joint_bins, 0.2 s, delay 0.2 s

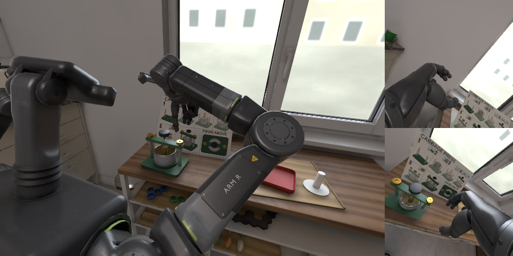R joints 138 32 -79 104 87 -102 74, 503 -94 277, 0 -1 -100, 100 -7 0, 56, tips 15 12 124, 24 83 125, 6 83 125, -10 40 66, -21 39 60. L joints 21 71 45 132 64 -61 102, 479 369 355, 76 -62 -18, -65 -73 -22, 56, tips 15 -12 124, 24 -83 125, 6 -83 125, -10 -40 66, -21 -39 59. Torso joints 112. Base. Camera -25 -341 539, 84 33 -43, 38 -93 3

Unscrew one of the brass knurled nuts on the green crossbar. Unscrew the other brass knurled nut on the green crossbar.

129 123 124 123 127 126 135 154 128 128 128 128 128 128 128 128 128 128 128 128 128 128 128 121 126 124 121 152 151 83 154 128 128 128 128 128 128 128 128 128 128 128 128 128 128 128 128 128 128 128
